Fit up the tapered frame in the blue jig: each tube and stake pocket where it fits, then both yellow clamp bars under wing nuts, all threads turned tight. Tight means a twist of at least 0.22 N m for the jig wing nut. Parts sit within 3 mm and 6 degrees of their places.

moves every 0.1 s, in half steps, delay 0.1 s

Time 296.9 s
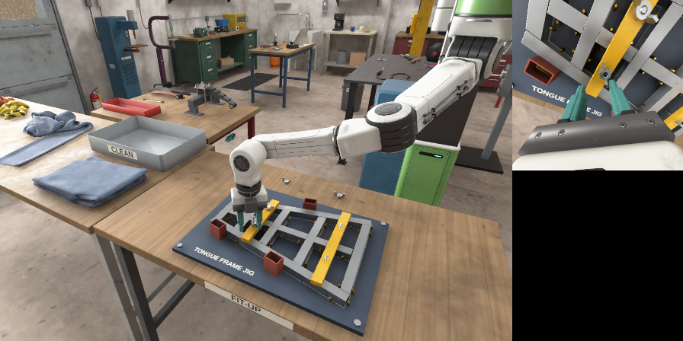C530 R495645418500600500598499518043e577561408

R464500529499492502500
R474498547499492502500
R491498554500494500500
R508500552500494500500
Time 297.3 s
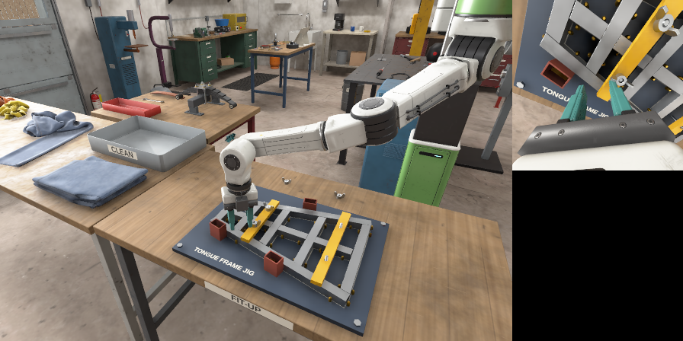C530 R489645422500600500597500523042e571561417

R523500536500492500500
R535500516500492500500e530512461
R539500495500492500500
R539502472500492500500
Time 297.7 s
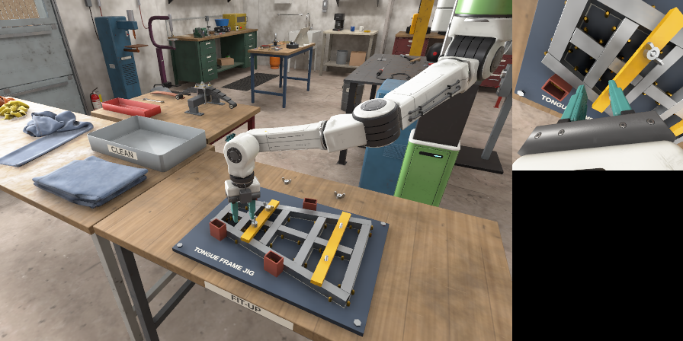C530 R492645430500600500596500528041e573562414

R530502453500494500500
R519502443501494498500
R499500446501494498500
R481500459500492500500
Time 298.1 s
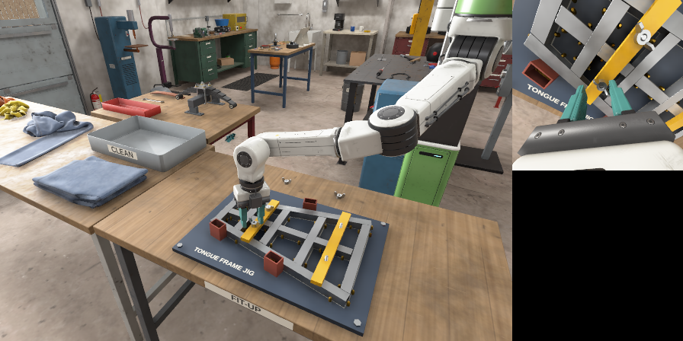C530 R498645422500600500595500532042e579563406

R469498478500492500500
R461498499498494499500
R460498522498494501500
R466500544499494502500
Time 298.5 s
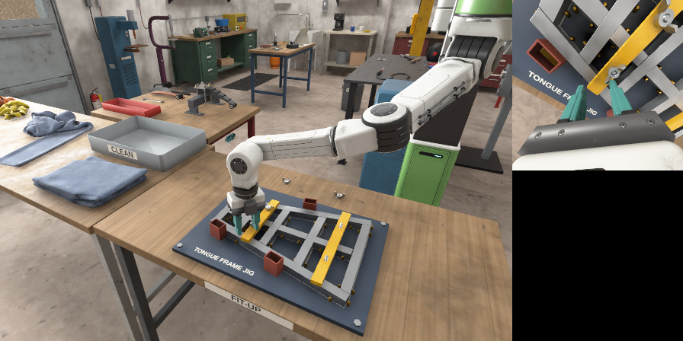C530 R493645417501600500593499537042e575562411

R481500551499492502500
R496500555500492500500
R515500540500492500500
R531500522500494500500
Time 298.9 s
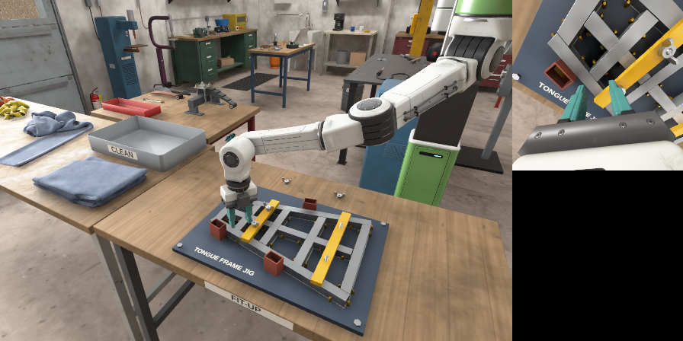C530 R489645425500600500591500541042e571562418

R542500500502494501500
R545500480502492501500
R536500461500492500500
R526502447499492498500
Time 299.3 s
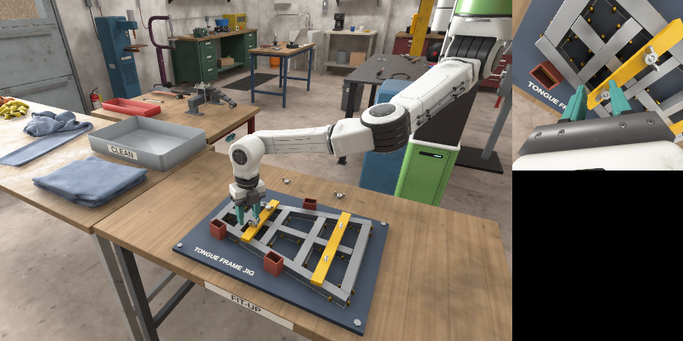C530 R496645427499600500589501546042e577563409

R507500446501494498500
R491500454500494500500
R472498473500494500500
R462498493500492500500
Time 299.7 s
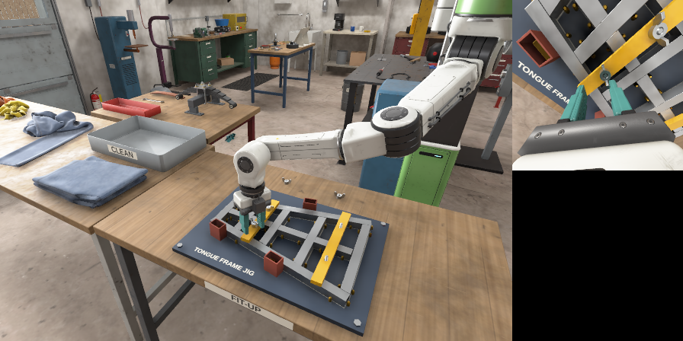C530 R498645417500600501586500550043e580563405

R456498516499492502500
R460498536498494501500
R471500548500494500500
R487500552500492500500
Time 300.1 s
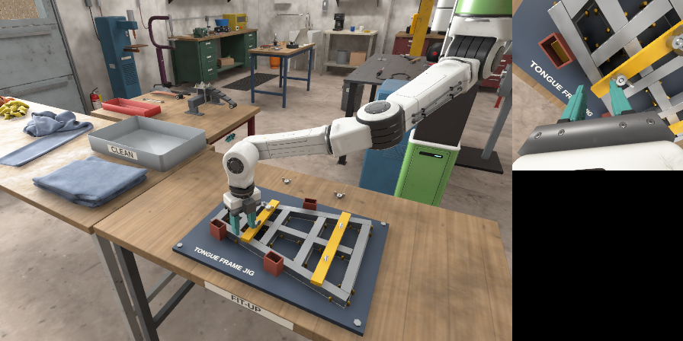C530 R490645419500600500584500555042e573562414

R509500540500492500500
R530500527499494502500
R541500508500492500500
R547500489500492500500
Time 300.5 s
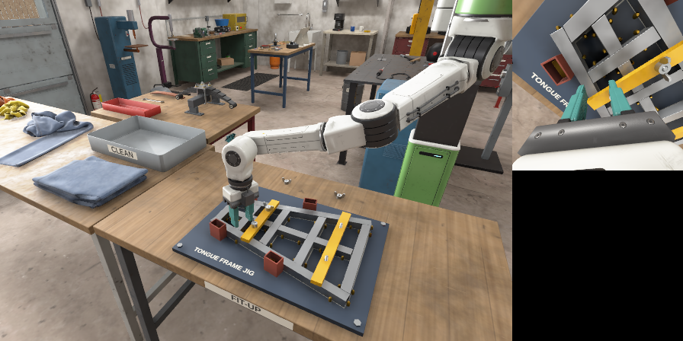C530 R491645427500600500581501559041e573563415

R543500467502492501500
R535502452501494498500
R518502447501494498500
R496500455500494500500
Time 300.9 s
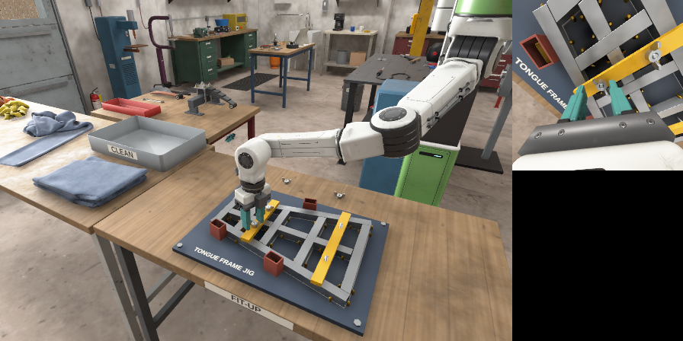C530 R499645422499600500578500563042e580563405

R478498467500492500500
R464498487498494499500
R454498507498494499500
R454498528500494500500
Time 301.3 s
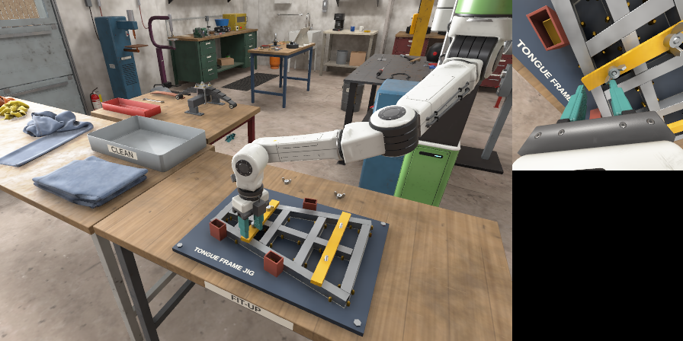C530 R497646416500600501575500566043e578563407

R465498542499492502500
R479500550499492502500
R500500544499492502500
R522500531500492500500
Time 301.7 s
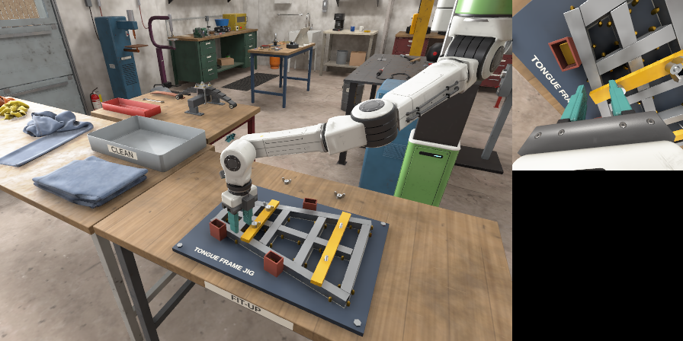C530 R489646422500600500571500570042e572562417

R540500514502492501500e534516454
R549500497502494501500
R545502490500494500500
R531506494
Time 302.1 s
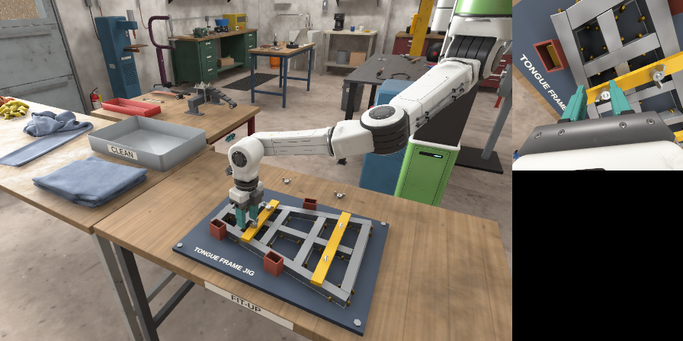C530 R495646426499600500568501574042e577565409

R516512503501500498500
R505516504
R501514502
hold
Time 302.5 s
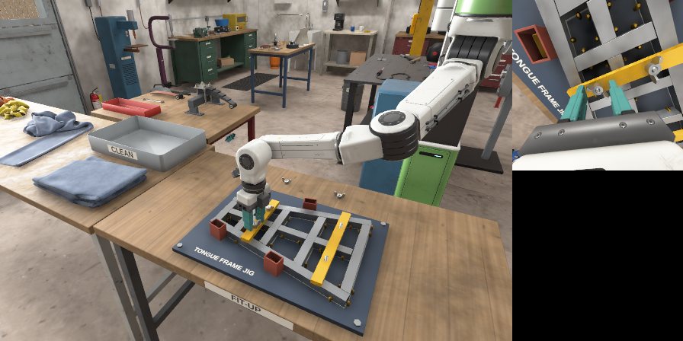C530 R499648426500600500567500575042e580566407

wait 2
R500498500500500500460
R500498500500500500460
R500500500500500500460
hold
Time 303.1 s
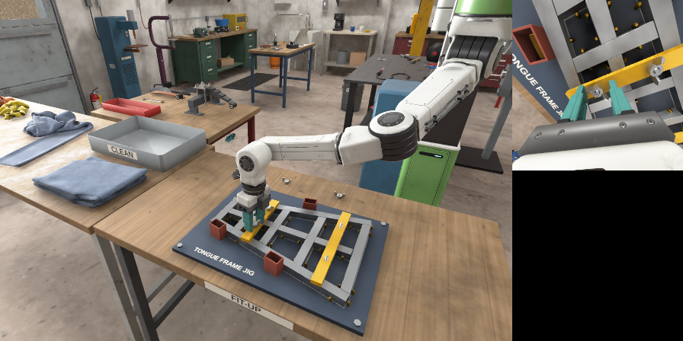C530 R499649426500600500567500574042e580567407

R500500500500500500464
hold
hold
hold
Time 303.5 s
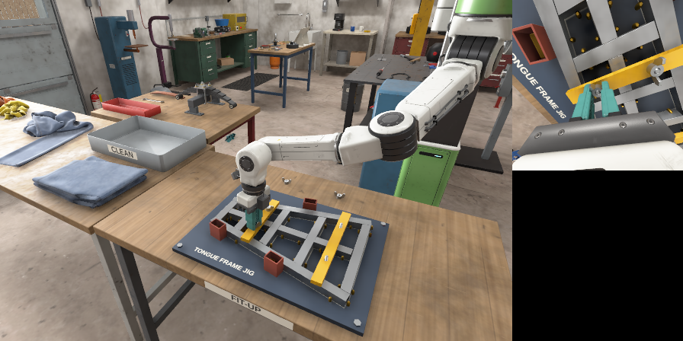C530 R499649425500600500566500575018e580567407

R500498500500524500500
R500498500500564500500
R500498500500572500500
R500498500500544500500
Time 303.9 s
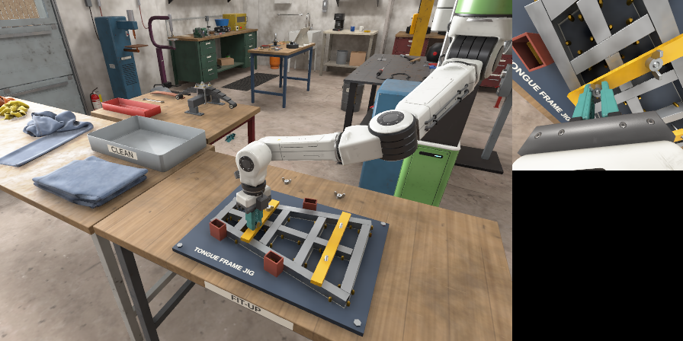C530 R499649425500600500579500561017e580566407

hold
hold
R500498500500506500500
hold
hold
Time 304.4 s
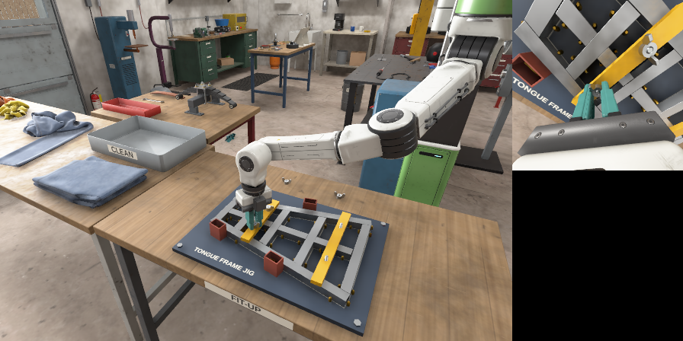C530 R499649425500600500588500547017e579565407

R500498500500504500525
hold
hold
hold
hold
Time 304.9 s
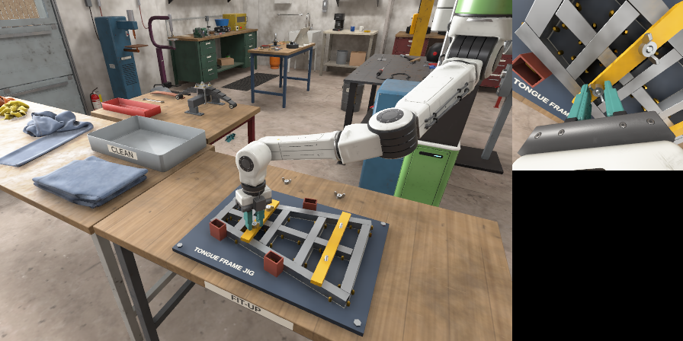C530 R499649425500600500589500546031e579565407

hold
hold
hold
R500488500
R503474505
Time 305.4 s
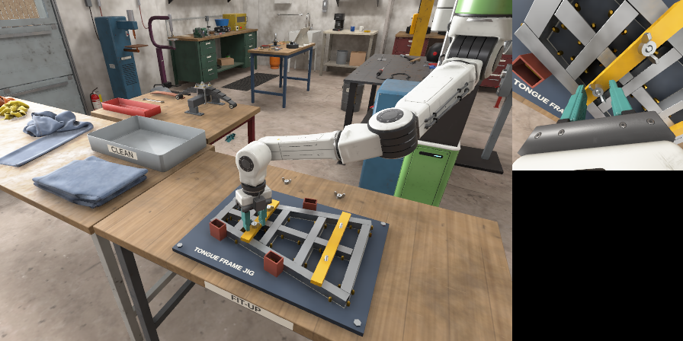C530 R499649425500600500589500545042e579565407

R510460522500496500500
R518456547500492500500
R529466573500486500500
R538482592500482500500
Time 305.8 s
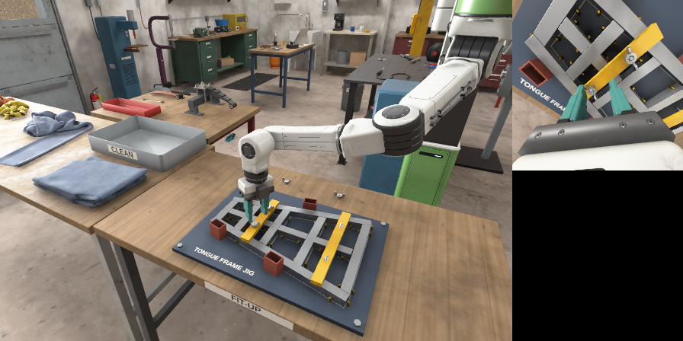C530 R502641432500600500588500548042e580562404

R543494602500480500500
R543498604500480500500
R543500604500480500500e494524521
R543502604501480498500e489528530
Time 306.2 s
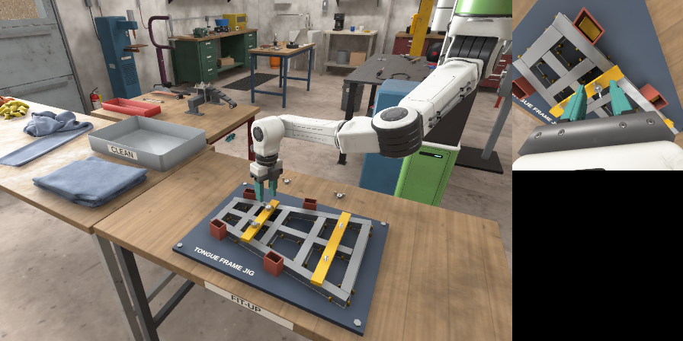C530 R510639453499600500580501560042e580563405

R543500604501480498500
R543500604500480500500
R543500604500480500500
R541500603500480500500
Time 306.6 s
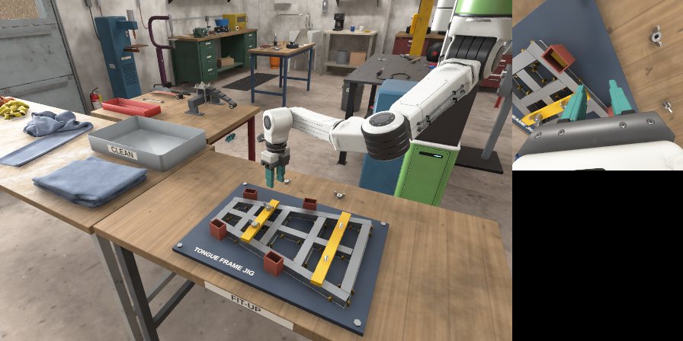C530 R519639474500600500570500571042e578568411

R541500602500480500500
R541502602500480500500
R540506597500482500500
R537510588500484500500
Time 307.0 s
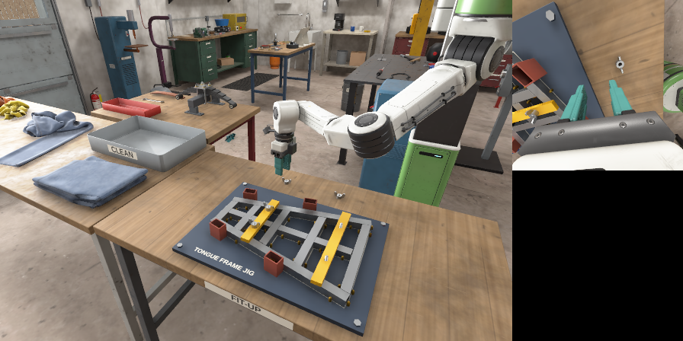C530 R527640495500600500559500580042e574572422

R529518567502488501500e495528546
R520522547502490501500
R510518524
R504510509
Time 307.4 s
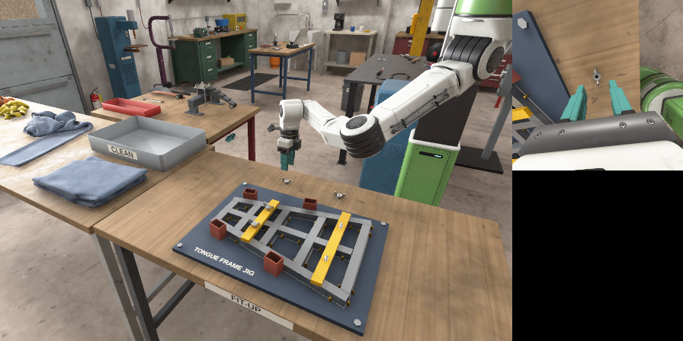C530 R533644508500600500552500585042e572577431

R500504500
hold
hold
R500500500
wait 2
R499506496
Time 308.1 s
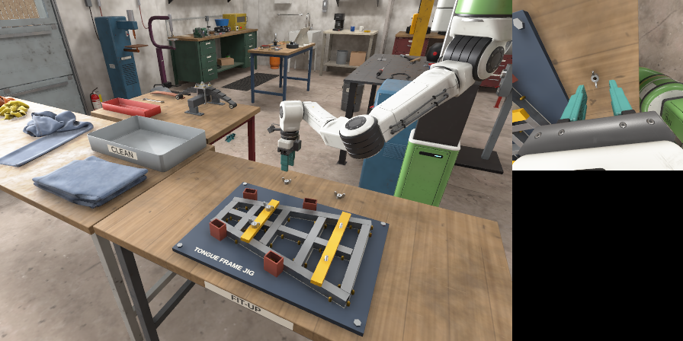C530 R533645508499600500552500585042e572578432

R498518493
R498536491498498499500
R498550493500496500500
R499554496
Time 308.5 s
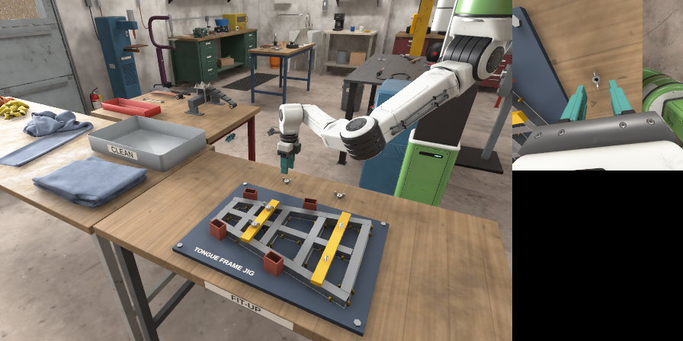C530 R532647507500600500552500585042e573579432

R499552498
R500542500500500500500
R500532500
R500518500
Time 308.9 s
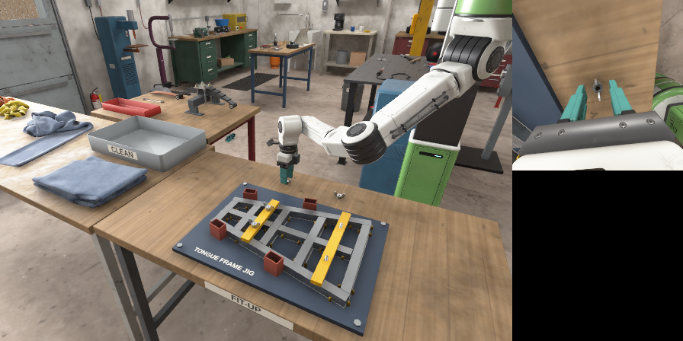C530 R532659507500600500551500586042e575584434

R502508501
hold
R500500500
hold
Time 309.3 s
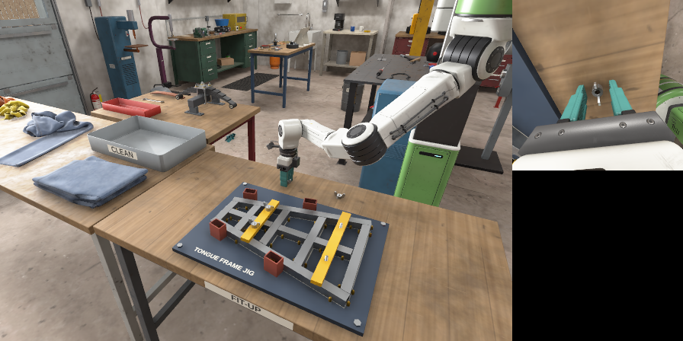C530 R532662507500600500551500586042e575585435

hold
hold
R500498500500500500460
R500498500500500500460
R500500500500500500460
R500500500500500500460
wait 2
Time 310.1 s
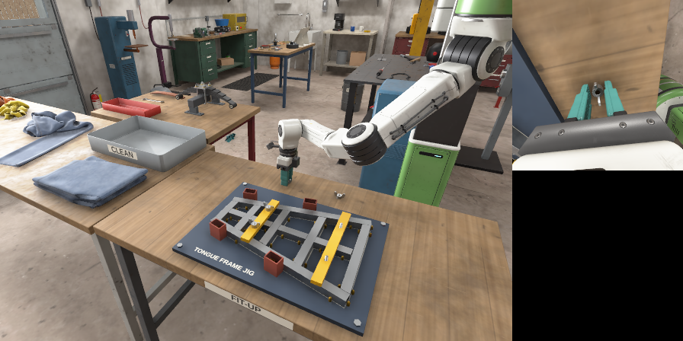C530 R532662507500600500551500586023e575585435

hold
hold
R500492500
R500482500
R501460498
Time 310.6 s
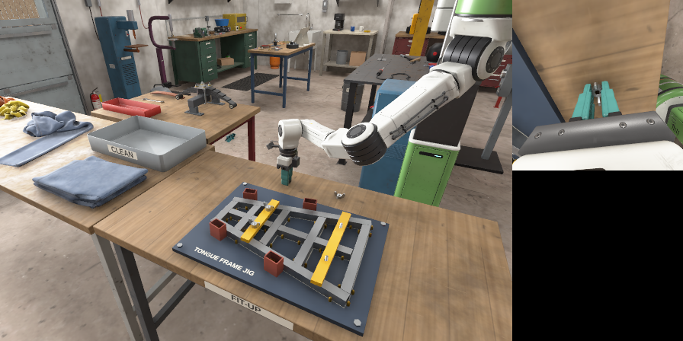C530 R532661507500600500551500586018e575584434

R503434497
R508418481
R516414461
R525426436
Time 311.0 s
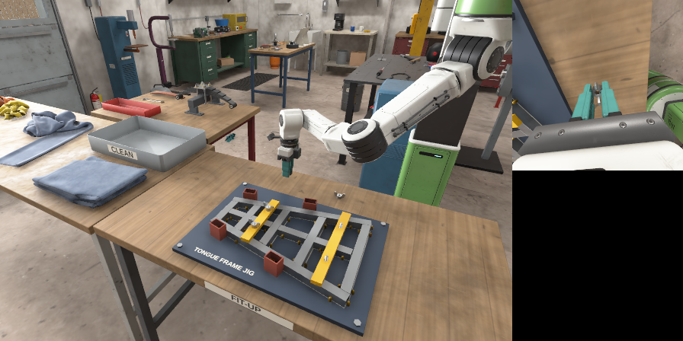C530 R533649505499600500551500586018e574580430

R534450418
R538474405e550496415
R542490400
R542496398499502498500
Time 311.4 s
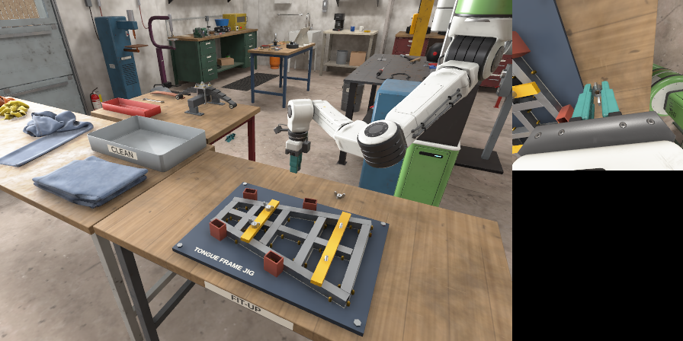C530 R539638489499600500551500586018e580576414

R540500397
R540500397
R540500399
R542500400
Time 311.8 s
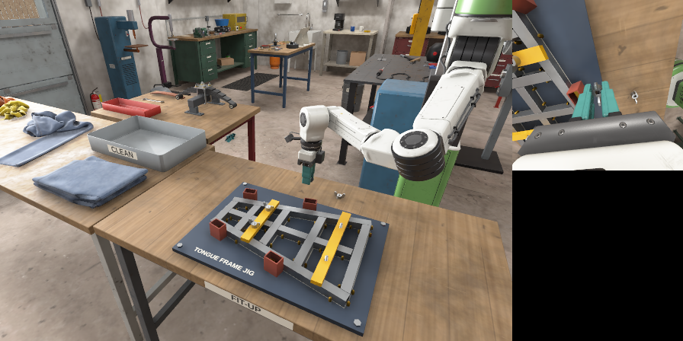C530 R548638468500600500551500586018e595574397

R540500397
R540500397
R540500399500502500500
R541502403
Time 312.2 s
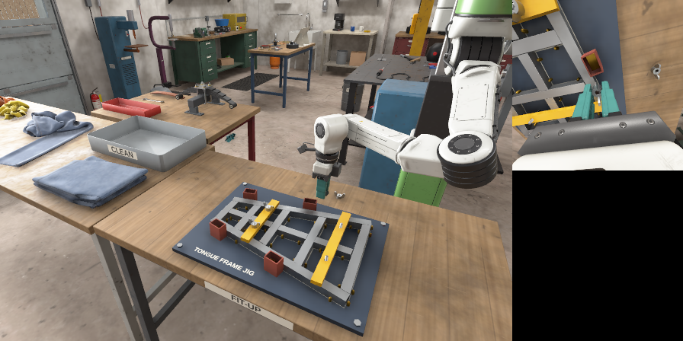C530 R556638447500600500551500586018e612570383

R538508407
R531516423e571490477
R523520444
R513520468
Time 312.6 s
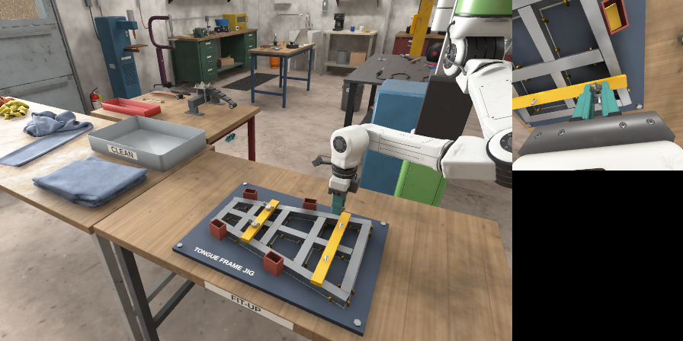C530 R563639430500600500552500585018e630565375

R504512485
R501506496
hold
hold
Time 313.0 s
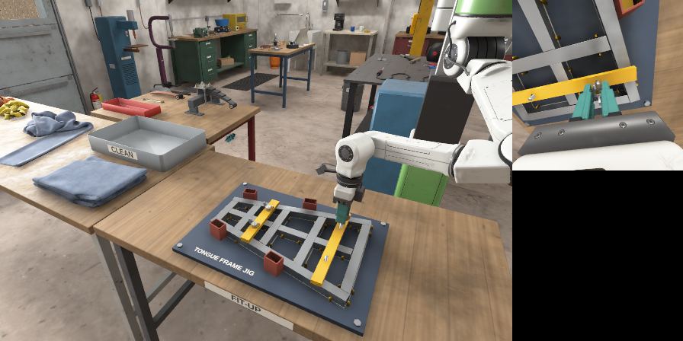C530 R565642424500600500552500585018e634566375

R499500502
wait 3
R500506500
R500512500
R500512500
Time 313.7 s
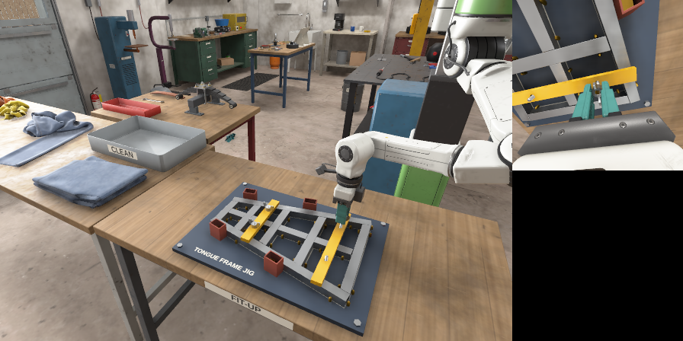C530 R565643424500600500552500585018e633566375

R500510500
R500510500
R500510500
R500508500
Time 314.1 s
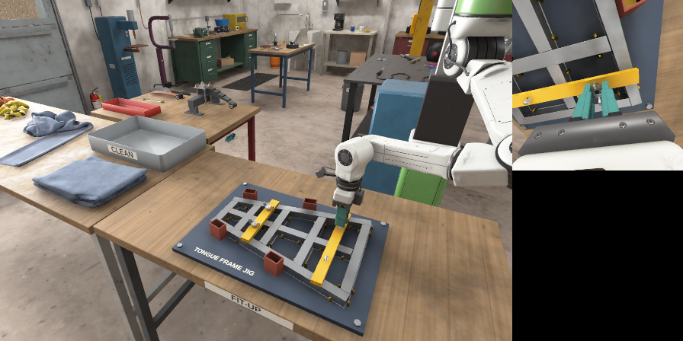C530 R565646424500600500552500585018e633568375

R500508500
R500506500
R500504500
hold
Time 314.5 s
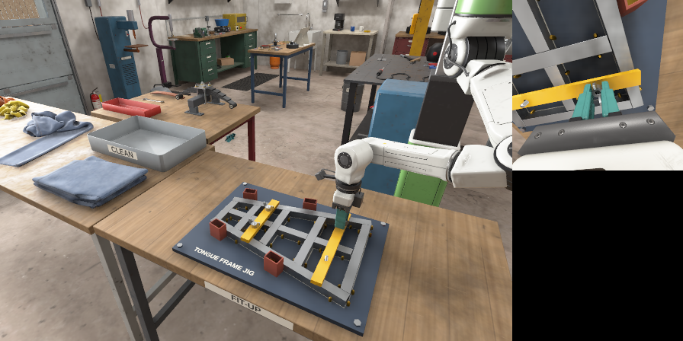C530 R565647424500600500552500585018e633568376

hold
R500502500500538500500
R500502500500578500500
R500502500500598500500
R500502500498600499500
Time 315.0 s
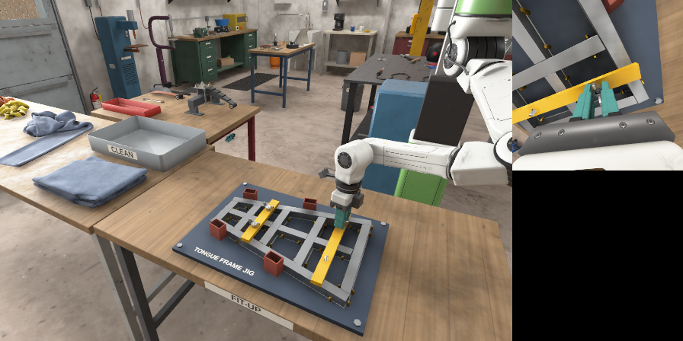C530 R565647424500600500572500569018e631564375

R500502500498600499500
R501502498500592500500
R499502498500560500500
hold
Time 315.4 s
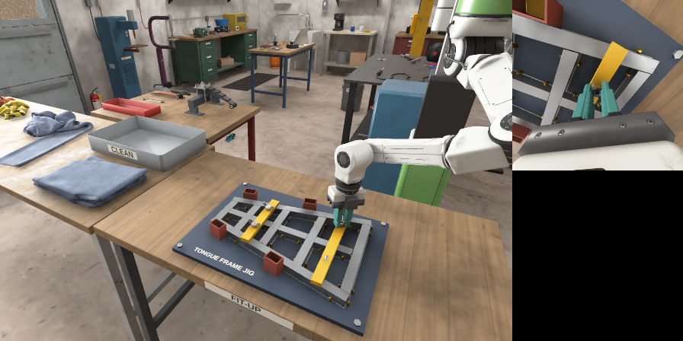C530 R566647424500600500600500508018e624553373

R499500498500506500500
hold
hold
hold
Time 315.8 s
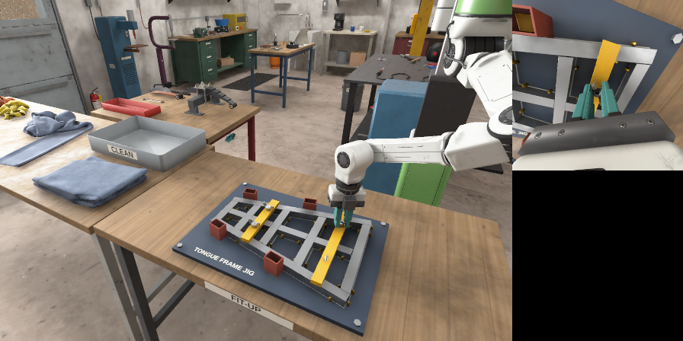C530 R566648424500600500600500497018e623551373

R498502499498500499524
hold
hold
hold
hold
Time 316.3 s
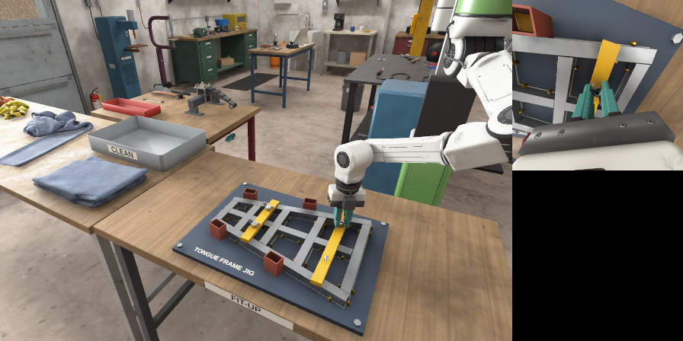C530 R566648424500600500600500497018e623551373

R500500500
hold
hold
R500494500
